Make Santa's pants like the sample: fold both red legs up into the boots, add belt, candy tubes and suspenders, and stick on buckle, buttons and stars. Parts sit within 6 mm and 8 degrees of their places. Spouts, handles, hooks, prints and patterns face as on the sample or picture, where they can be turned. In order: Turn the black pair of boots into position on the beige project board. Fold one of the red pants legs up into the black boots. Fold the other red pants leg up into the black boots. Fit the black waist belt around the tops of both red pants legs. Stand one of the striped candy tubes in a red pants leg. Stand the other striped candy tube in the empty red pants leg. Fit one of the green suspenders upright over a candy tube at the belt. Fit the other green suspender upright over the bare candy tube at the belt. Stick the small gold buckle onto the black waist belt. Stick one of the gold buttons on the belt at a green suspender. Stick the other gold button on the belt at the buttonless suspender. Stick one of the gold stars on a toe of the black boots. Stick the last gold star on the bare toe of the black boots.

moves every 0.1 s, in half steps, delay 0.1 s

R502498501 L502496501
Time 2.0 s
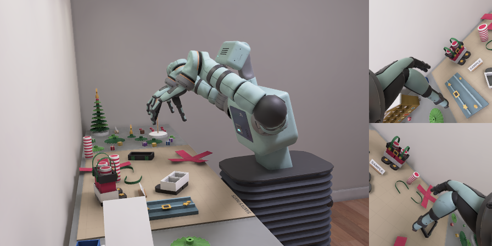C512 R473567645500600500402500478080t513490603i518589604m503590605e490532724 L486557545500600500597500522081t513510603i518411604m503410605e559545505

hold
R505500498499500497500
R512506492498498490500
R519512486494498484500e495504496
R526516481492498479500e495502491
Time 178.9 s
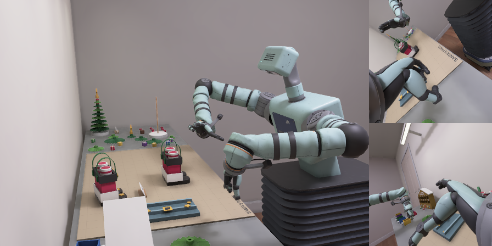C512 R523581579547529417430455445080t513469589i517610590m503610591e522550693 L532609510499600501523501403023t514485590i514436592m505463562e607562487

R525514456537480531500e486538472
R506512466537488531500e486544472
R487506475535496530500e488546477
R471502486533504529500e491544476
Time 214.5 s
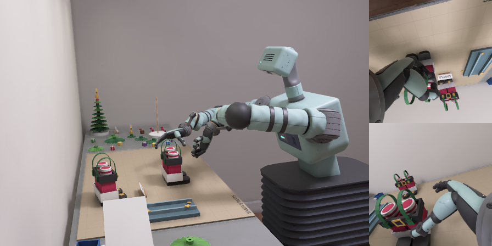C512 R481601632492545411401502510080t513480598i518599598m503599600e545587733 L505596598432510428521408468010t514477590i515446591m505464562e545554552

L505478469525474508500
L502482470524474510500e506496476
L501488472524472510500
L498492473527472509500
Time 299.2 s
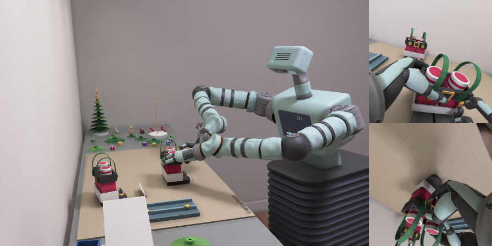C512 R490609619404509472513599489003t515528590i515550592m505537556e520556699 L485608602452546575583498555072t513504605i518421605m503418605e587582543

R494496498
R498496499
hold
hold
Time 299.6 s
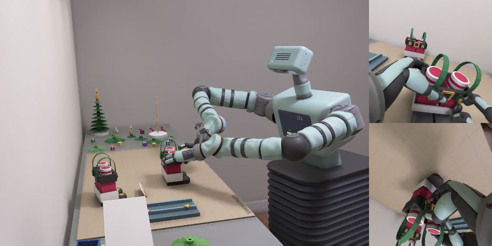C512 R490608619404509472513599489003t515528590i515550592m505537556e520556699 L485608602452546575583498555072t513504605i518421605m503418605e587582543

hold
hold
R503496499
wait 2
R504496500m500500501 Lt499494501i499507501m501502500
R506496501t500501500i500499500 Lt500498500i500502500m500501500
Rt500499500i500501500m500500499 Lt500501500i500499500m500499500
R504496500t500498500i500502500m500500499 Lt500501500i500498500m500498500
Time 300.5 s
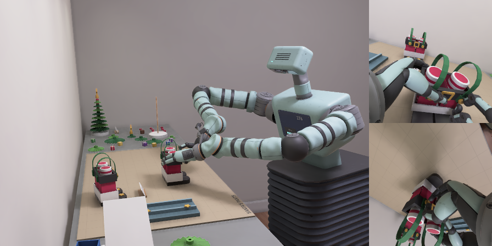C512 R490608619404509472513599489003t515528590i515550592m505537556e520556698 L485608602452546575584498555074t513506605i518420605m503418605e587582543

R504496500t500497500i500503500 Lt500502500i500498500m500497500
R506496501t499495500i499505500m500500502 Lt500501500i500498500m500497500
R510496502t500496500i499505499m500499504 Lt500504498i500494500m500494500
R517498505m500500505 Lt500513494i500484495m500489497
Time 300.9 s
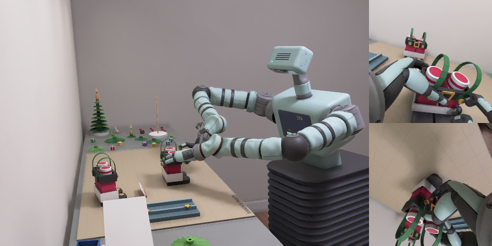C512 R491608619404509472513599489009t514524590i514554592m505537557e520556698 L485608602452545575583498555081t513509604i518416605m503414605e587582543

R541498511m500500504 Lt502517489i500484493m500487494
R559498515m500500503 Lt498515490i500489494m500490495
R544496510 Lt498505497
L503496497t499498502i500499499
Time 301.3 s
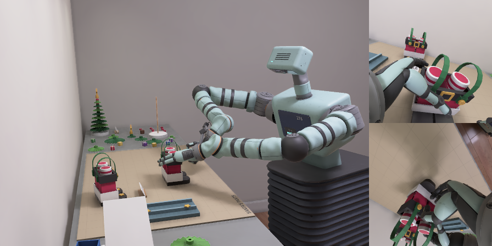C512 R500608621404509472513599488011t515523590i514556591m505537562e520555698 L485608602452545575583498555081t512524596i518401598m503401600e587582543

L508492486t500496503
L515488476
L518484469t500499501
L521482466
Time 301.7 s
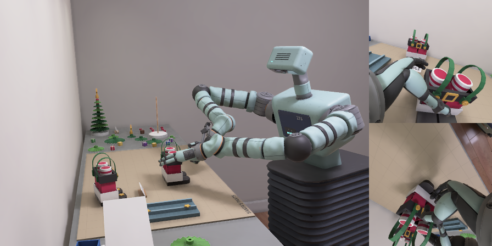C512 R500608621404509472513599489011t515523590i514556591m505537562e520555698 L487606597452545575583498555081t513521598i518401598m503401600e590580539

R504496502 L530476456t500499500e528472466
L533470449e532466461
L523478466e521476476
L509492489
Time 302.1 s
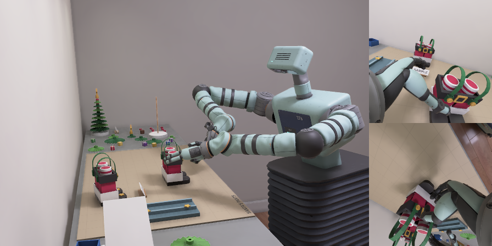C512 R500608621404509472513599489011t515523590i514556591m505537562e520555698 L492601588451545575583498555081t513520598i518401598m503401600e596575532

hold
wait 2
L504496502
hold
hold
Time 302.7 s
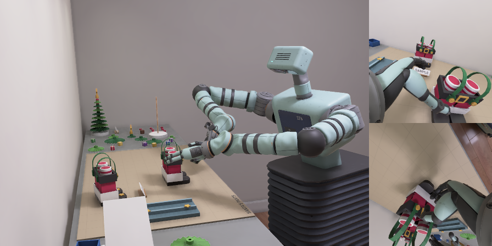C512 R500608622404509472513599489011t515523590i514556591m505537562e520555698 L492601588452545575583498555081t513520598i518401598m503401600e596575532

R503458499 L502458501
R503426499 L502420501
R504444502e510466502 L506404502
R504478502 L506406502
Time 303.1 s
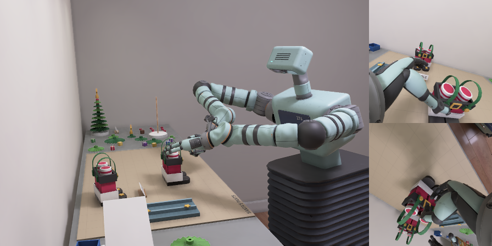C512 R500598621404509472513599489011t515523590i514556591m505537562e522549700 L492586589452545575583498555081t513520598i518401598m503401600e597564531

L502408501e502428510
L500408500e503428514
L502406501e504436515
L504404500e506442516
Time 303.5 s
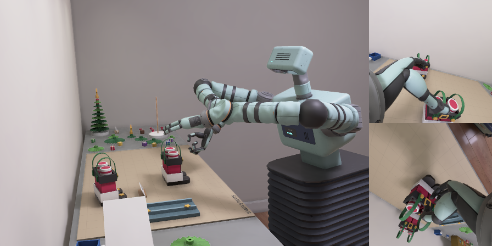C512 R500598621404509472513599489011t515523590i514556591m505537562e522548700 L492566588452545575583498555081t513520598i518401598m503401600e598549534

L506406502
L504412502
L504446502
hold
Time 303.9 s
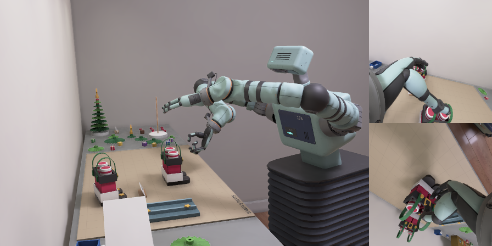C512 R500598622404509472513599489011t515523590i514556591m505537562e522548700 L492552589452545575583498555081t513520598i518401598m503401600e599540536

hold
L502498501
hold
B503505503
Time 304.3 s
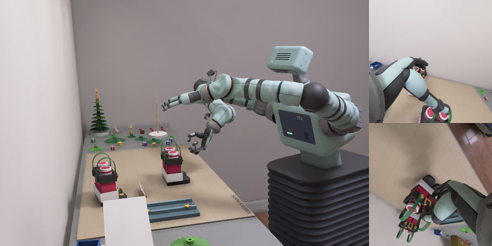C512 R500598621404509472513599489011t515523590i514556591m505537562e522548700 L492551588452545575583498555081t513520598i518401598m503401600e599540536

B509514508
L503500493500500500500 B515524514
B521533520
B525540524
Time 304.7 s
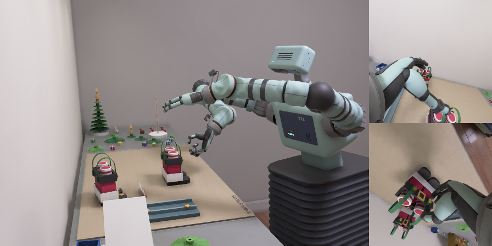C512 R501598605406509468513598489011t515523590i514556591m505537562e519548683 L494552572449546573581498559081t513520598i518401598m503401600e603541523

B529547528
B532552531
B534555532
B534555533
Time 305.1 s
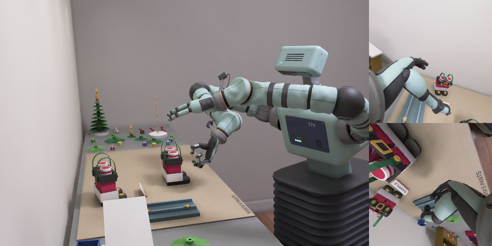C512 R504598565409509460514598490011t515523590i514556591m505537562e516548645 L500552531442546568575498566081t513520598i518401598m503401600e614540494

B533554533
B531552531
B528547527
B525540524
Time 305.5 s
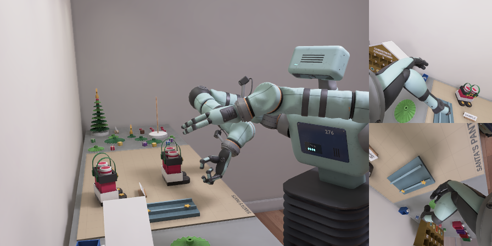C512 R513598521413509451515599492011t515523590i514556591m505537562e516548607 L513552487436545562568498573081t513520598i518401598m503401600e628540465

B521532520
B515524515
B509514508
hold
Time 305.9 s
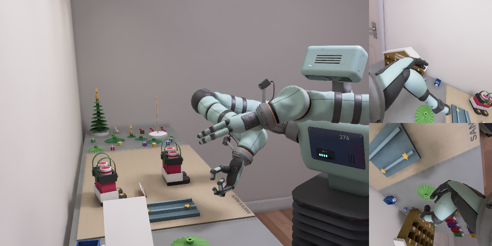C512 R517598505415509448515599493011t515523590i514556591m505537562e517548588 L518552471433545559566498575081t513520598i518401598m503401600e635540451

hold
hold
L502498501
hold
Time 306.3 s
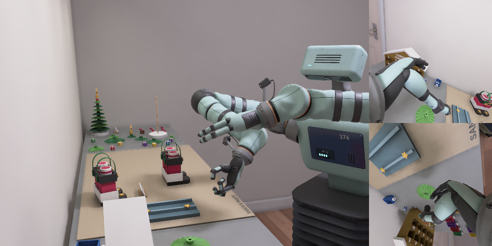C512 R517598507415509448515598492011t515523590i514556591m505537562e517548588 L518551473433546559566498575081t513520598i518401598m503401600e635540451

hold
hold
hold
hold
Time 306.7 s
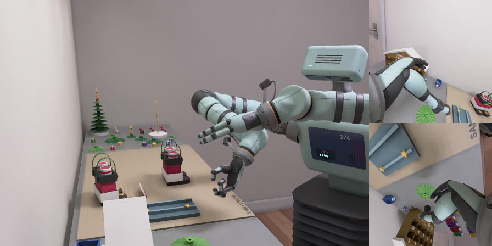C512 R517598506415509448515599492011t515523590i514556591m505537562e517548588 L518551473433546559566498575081t513520598i518401598m503401600e635540451

hold
R489502504496510489500t499496500i499503500
R477506508492520479500
R475508509490524474500
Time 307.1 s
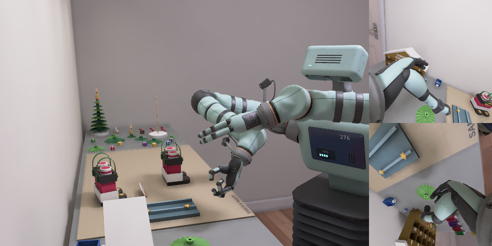C512 R514599507413514454522597488014t514520590i514558591m505537562e516549590 L518551472433546559566498575081t513520598i518401598m503401600e635540451

R474508510490524474500t500499501i500501500
R472508510491524476500
R473506508491524476500
R475506509490524474500
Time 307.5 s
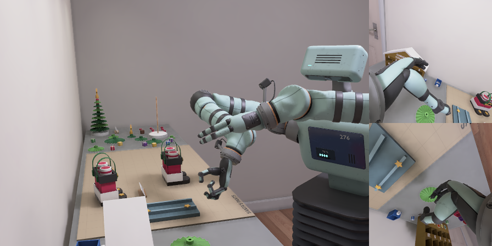C512 R507603510410531471539588473016t514519591i514559591m505537562e516550593 L518551473433546559566498575081t513520598i518401598m503401600e635540451

R474508510490524474500
R472508510489524476500
R472508510491524476500
R472508510491524475500
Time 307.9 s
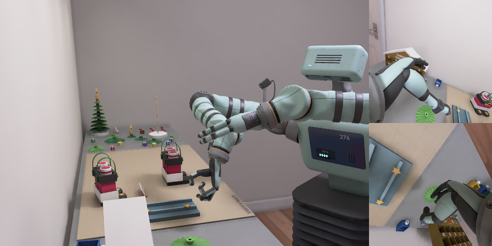C512 R501605512412544483548579461016t514519591i514559591m505537562e515552596 L518551473433546559566498575081t513520598i518401598m503401600e635540451

R472506510490524474500
R472506510489524476500
R472508510491522476500
R470508509491522476500
